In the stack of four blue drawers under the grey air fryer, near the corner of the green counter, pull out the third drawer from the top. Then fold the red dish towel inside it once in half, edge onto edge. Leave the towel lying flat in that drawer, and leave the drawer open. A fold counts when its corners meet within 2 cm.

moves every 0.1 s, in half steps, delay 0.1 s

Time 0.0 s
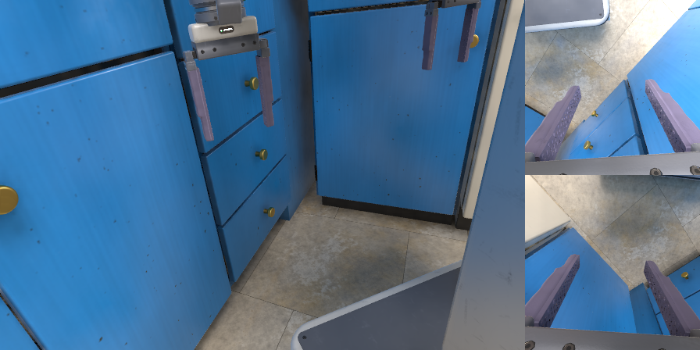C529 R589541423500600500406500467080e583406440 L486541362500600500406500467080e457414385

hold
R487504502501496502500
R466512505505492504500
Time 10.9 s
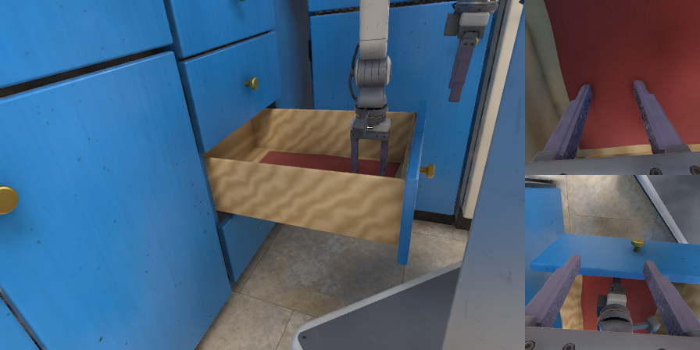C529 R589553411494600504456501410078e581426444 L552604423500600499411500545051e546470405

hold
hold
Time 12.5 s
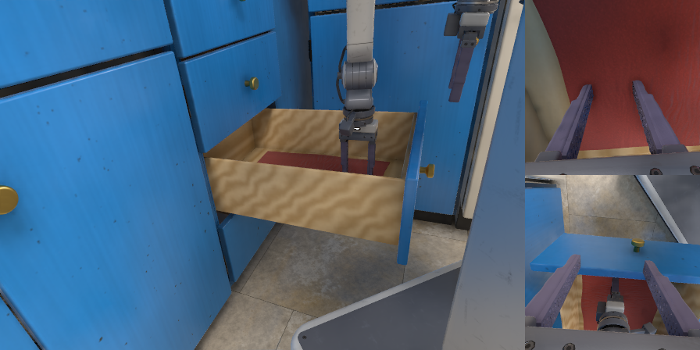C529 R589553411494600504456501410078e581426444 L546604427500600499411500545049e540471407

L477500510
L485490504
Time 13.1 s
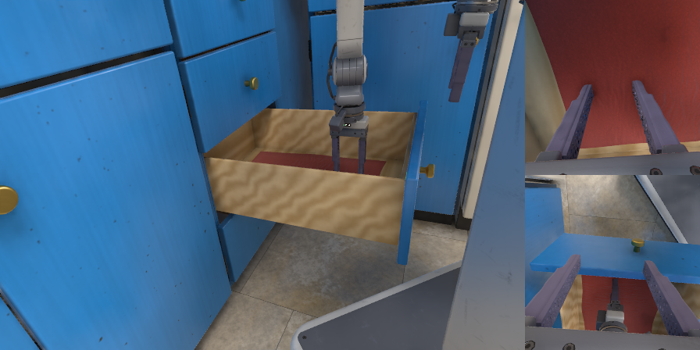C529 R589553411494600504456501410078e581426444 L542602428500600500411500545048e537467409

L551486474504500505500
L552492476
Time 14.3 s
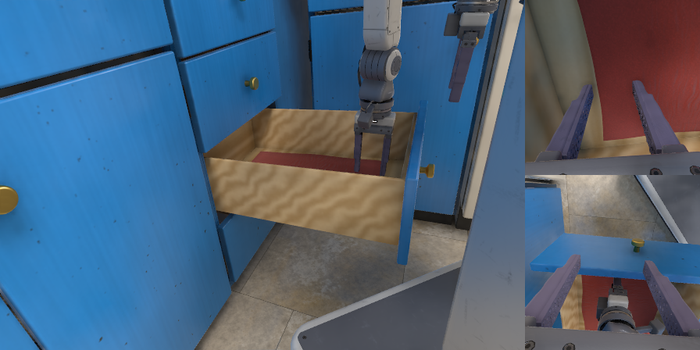C529 R589553411494600504456501410078e581426444 L553601423496600502410495544048e549467405

L502520499500498500500
L502518499
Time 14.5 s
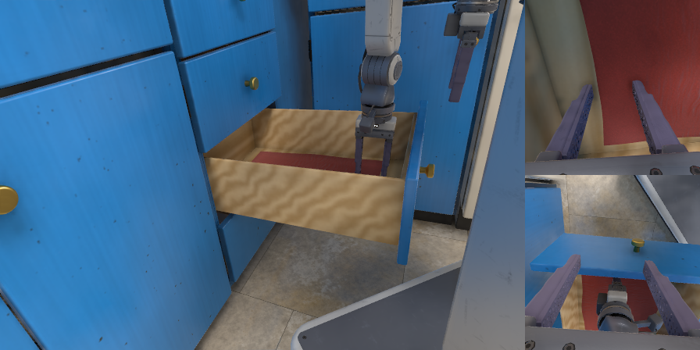C529 R589553411494600504456501410078e581426444 L554602423496600502410495543048e549468405

hold
hold
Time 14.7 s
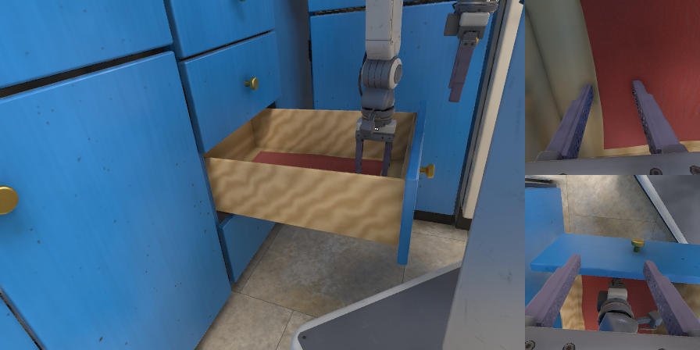C529 R589553411494600504456501410078e581426444 L554604423496600502410495543048e549470404

hold
L495502504
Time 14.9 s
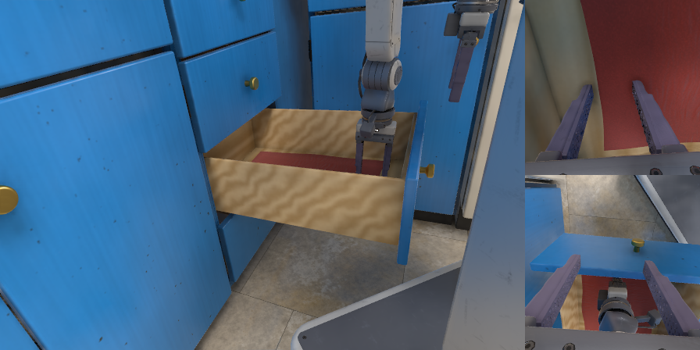C529 R589553411494600504456501410078e581426444 L554604423496600502410496543048e549470404

L491502504
L486500508
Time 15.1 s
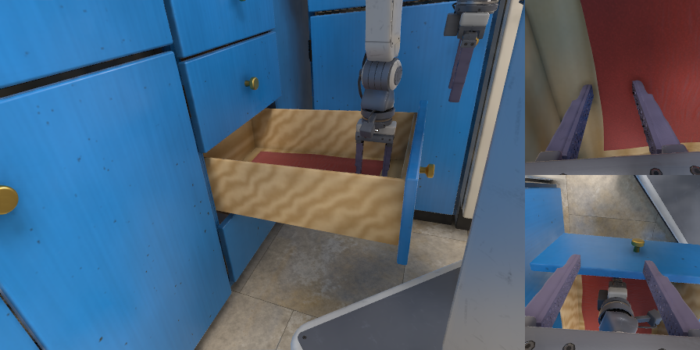C529 R589553411494600504456501410078e581426444 L554604423496600502410496543049e548470404

L486500508
L488496507500500500500
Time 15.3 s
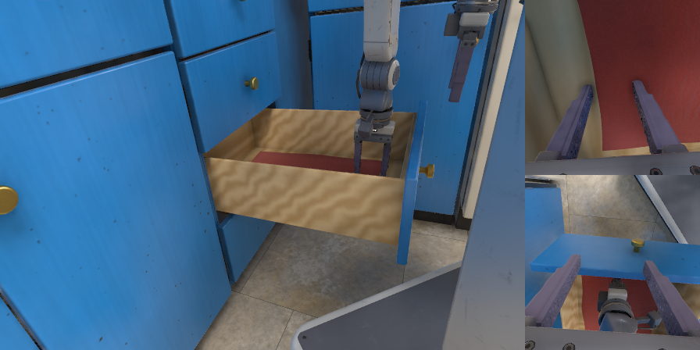C529 R589553411494600504456501410078e581426444 L553604423496600502410496543049e548470404

L489492506
L488486507
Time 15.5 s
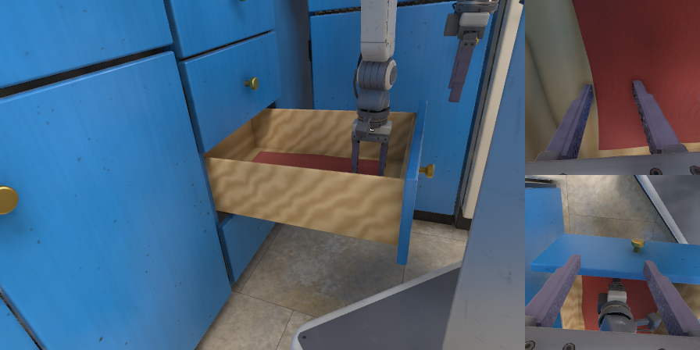C529 R589553411494600504456501410078e581426444 L551604424496600502410496543048e547469405

L488482507
L486480508
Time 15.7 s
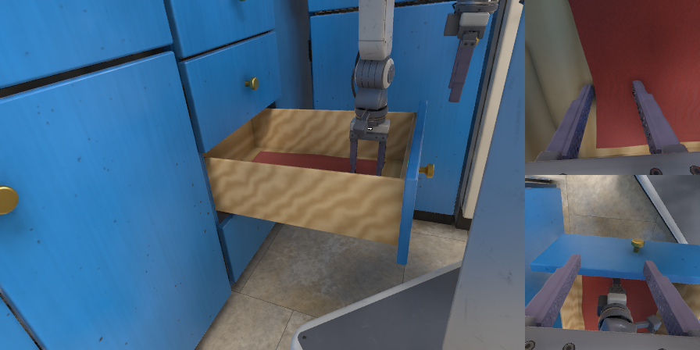C529 R589553411494600504456501410078e581426444 L550603424496600502410496543048e546468406

L483478508
L480480510
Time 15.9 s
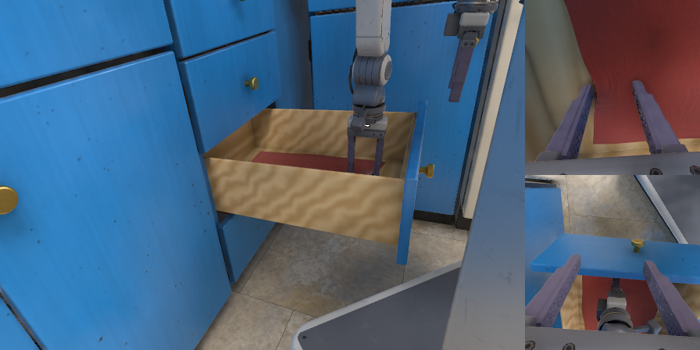C529 R589553411494600504456501410078e581426444 L549602425496600502410496543048e546467407

L477482510
L478486511
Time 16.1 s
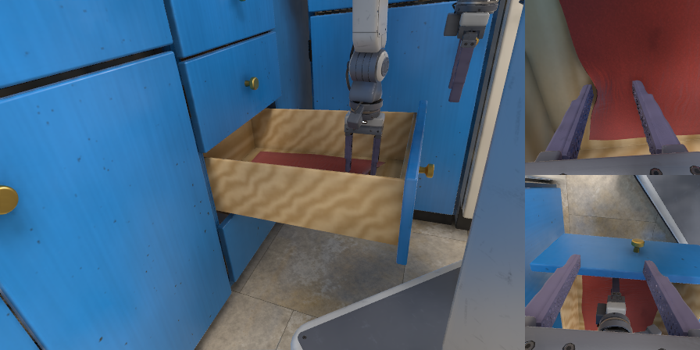C529 R589553411494600504456501410078e581426444 L547599426496600502410496543048e544464409

L482492509
L486502505
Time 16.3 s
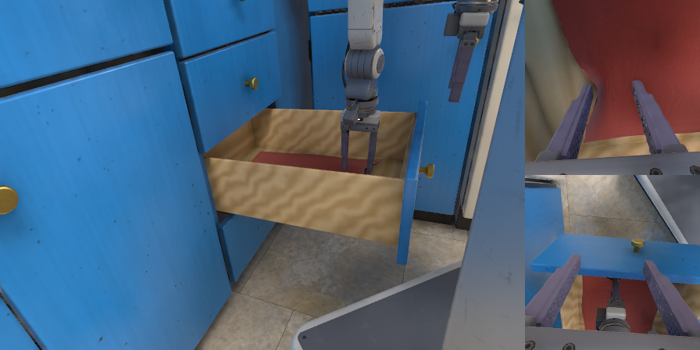C529 R589553411494600504456501410078e581426444 L545598427496600502410496543048e542463409

L491512504
L497518502
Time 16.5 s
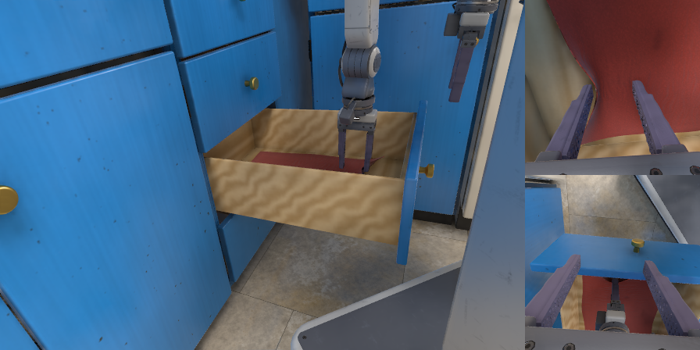C529 R589553411494600504456501410078e581426444 L544598427496600502410496543048e542463409

L500520500500500500496
L509514496
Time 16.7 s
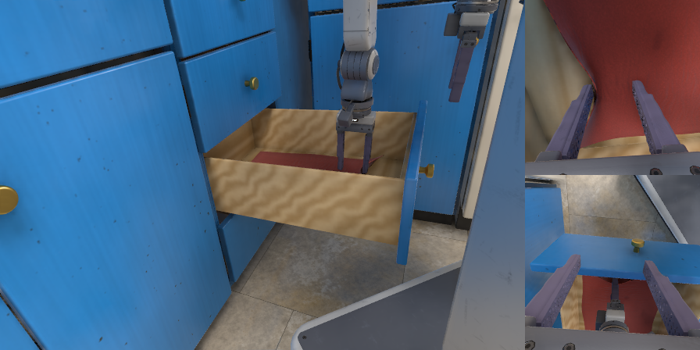C529 R589553411494600504456501410078e581426444 L544600428496600502410496543048e541466409

L517508492500500500475
L523504490
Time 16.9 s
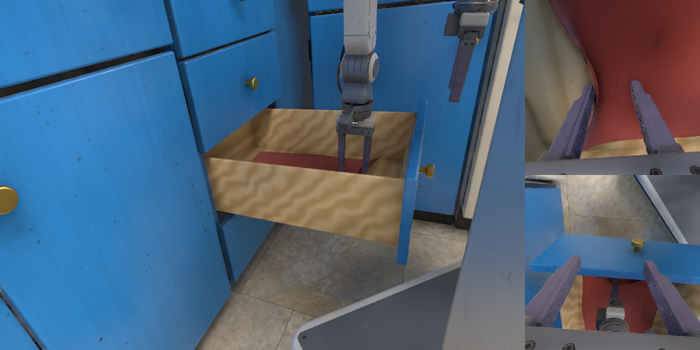C529 R589553411494600504456501410078e581426444 L545601427496600502410496543030e542467408

L524502489500500500478
L520502490
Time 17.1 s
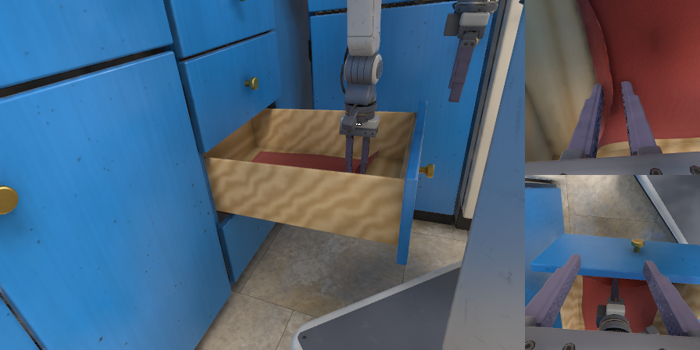C529 R589553411494600504456501410078e581426444 L547602426496600502410496543008e544467407

L515500494
L509500496
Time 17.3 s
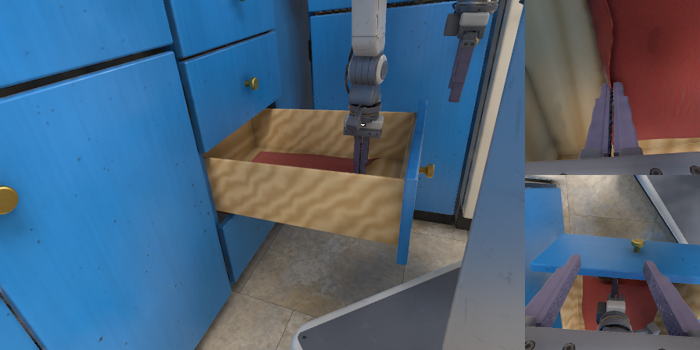C529 R589553411494600504456501410078e581426444 L548602426496600502410496543002e545467407

hold
hold
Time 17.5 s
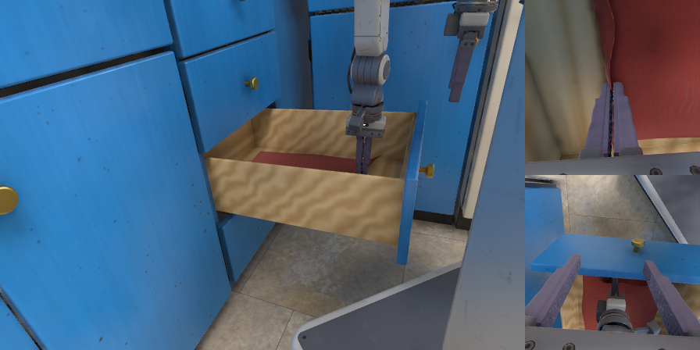C529 R589553411494600504456501410078e581426444 L549602425496600502410496543002e545467407

hold
hold
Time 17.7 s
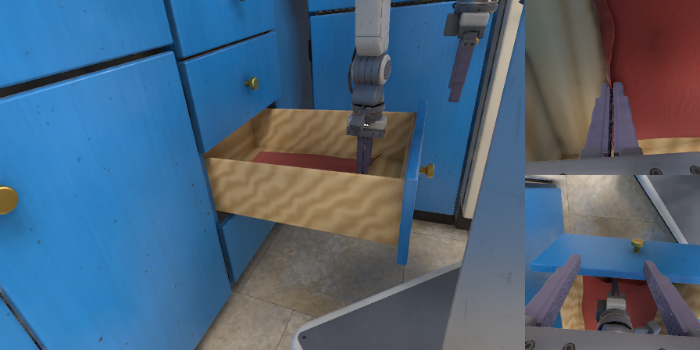C529 R589553411494600504456501410078e581426444 L549602425496600502410496543002e545467407

hold
hold
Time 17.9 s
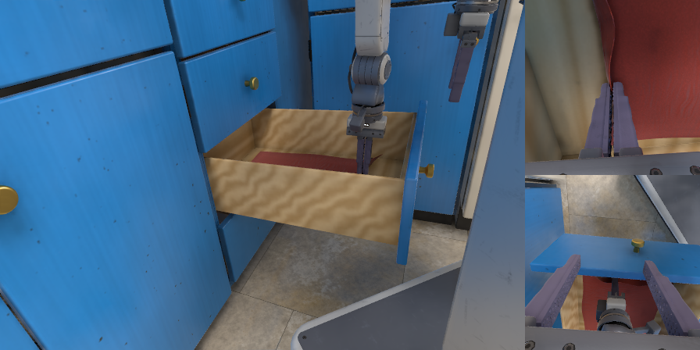C529 R589553411494600504456501410078e581426444 L549602425496600502410496543002e545467407

hold
hold
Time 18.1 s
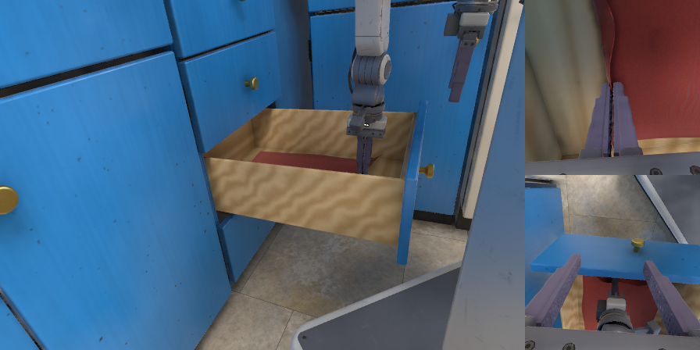C529 R589553411494600504456501410078e581426444 L549602425496600502410496543002e545467407

hold
hold
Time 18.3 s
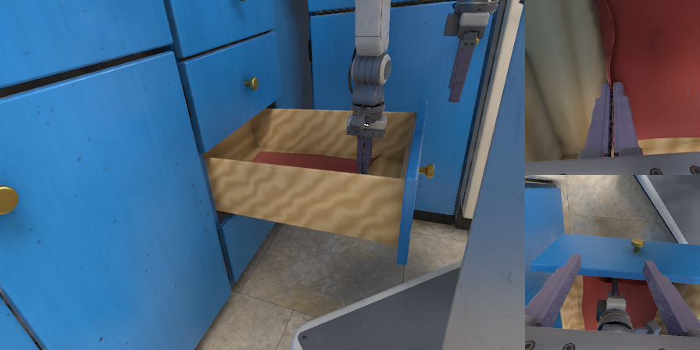C529 R589553411494600504456501410078e581426444 L549602425496600502410496543002e545467407

hold
hold
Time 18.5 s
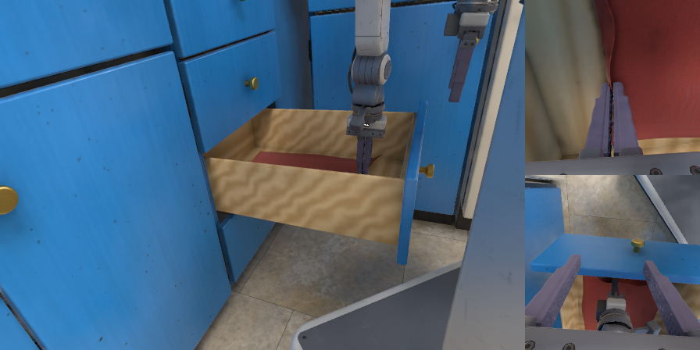C529 R589553411494600504456501410078e581426444 L549602425496600502410496543002e545467407

L505494494496500495500
L514488492493500488500
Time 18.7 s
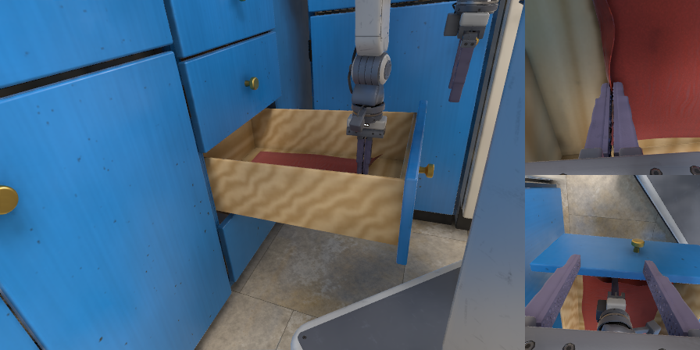C529 R589553411494600504456501410078e581426444 L549602425496600502410496543002e545467407

L520482490492500483500
L525480486490500480500
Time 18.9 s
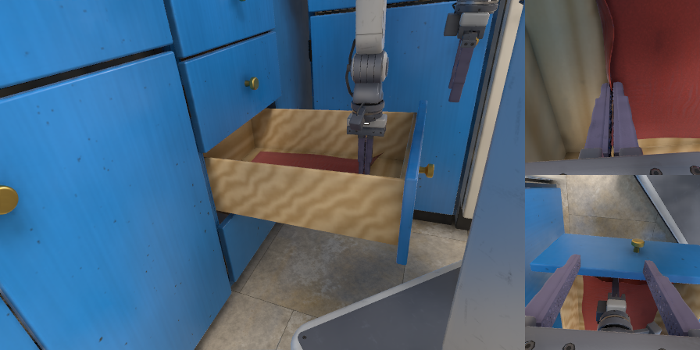C529 R589553411494600504456501410078e581426444 L551601424500600499410500543002e545466407

L529480486490500480500
L535478486489500476500
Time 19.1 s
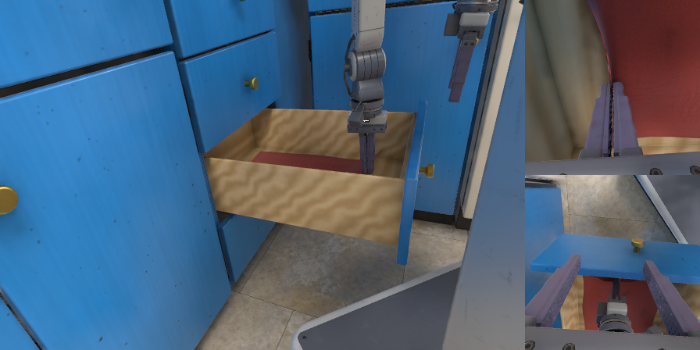C529 R589553411494600504456501410078e581426444 L553598423507600496410508542002e543463409

L540478483488500474500
L533480488487500470500
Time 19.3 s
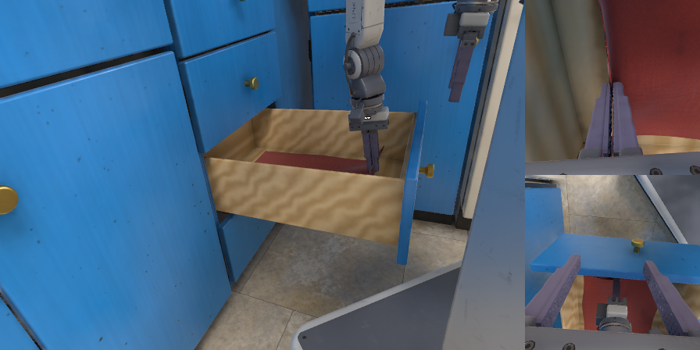C529 R589553411494600504456501410078e581426444 L556597421515599492411516542002e542462410

L502486503488500471500
L469494518490500473500
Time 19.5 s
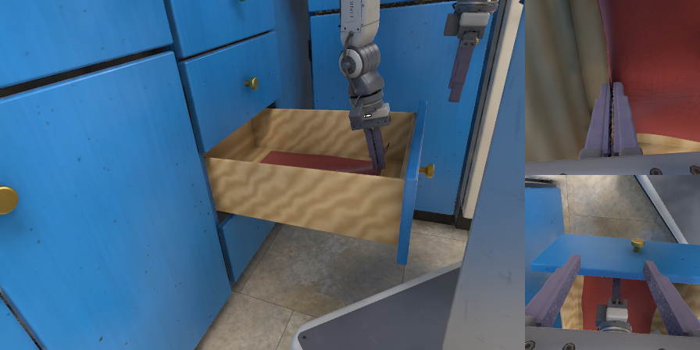C529 R589553411494600504456501410078e581426444 L558595421523597489413526541002e539462411

L445504526490500477500
L440508527491500482500
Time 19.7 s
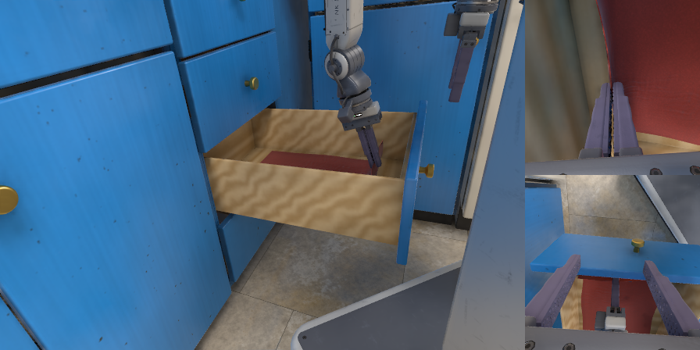C529 R589553411494600504456501410078e581426444 L554595423530594486415534540002e531465411

L440510527494500485500
L440508527496500491500
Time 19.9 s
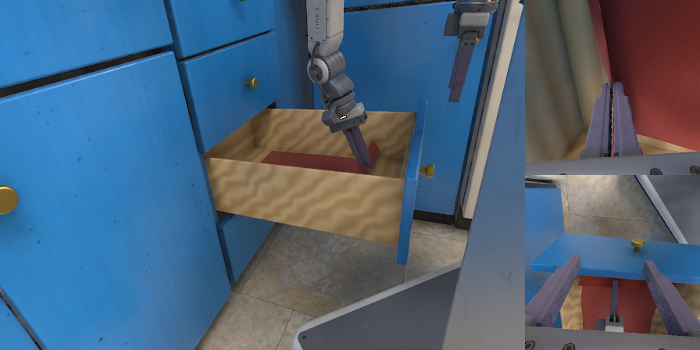C529 R589553411494600504456501410078e581426444 L550596425534593484416538539002e528467411

L434506529500500500500
L428500531504500509500
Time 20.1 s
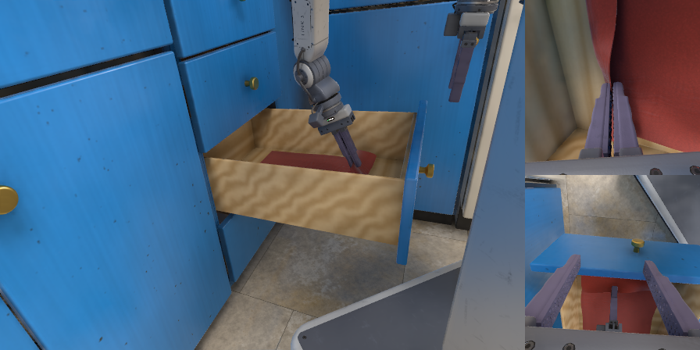C529 R589553411494600504456501410078e581426444 L545596427537591483417541539002e522470409

L427496532508500517500
L426492535511500524500
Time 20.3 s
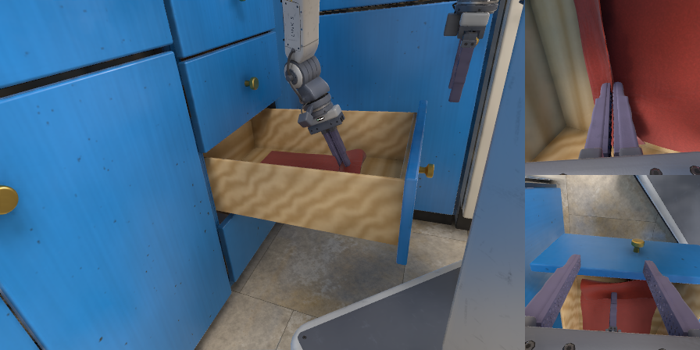C529 R589553411494600504456501410078e581426444 L537596431533593485416536540002e517470409

L424490535514500532500
L419486538516500538500
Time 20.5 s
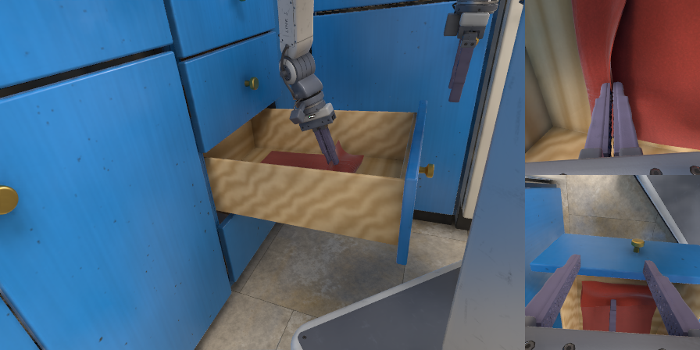C529 R589553411494600504456501410078e581426444 L532596433527595487414530541002e516469410

L419488538517500540500
L422492539517500540500
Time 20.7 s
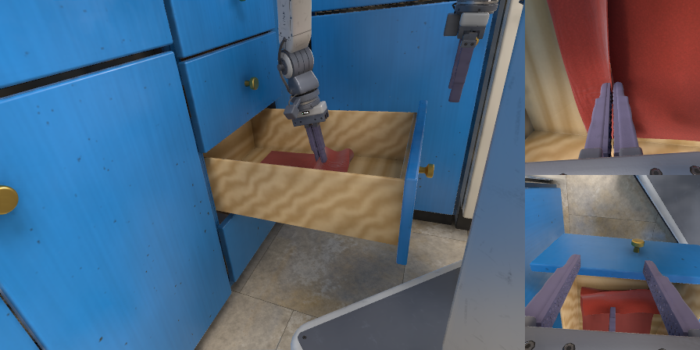C529 R589553411494600504456501410078e581426444 L523594437513599493410514542002e516464412

L429496536516500535500
L439498528514500529500
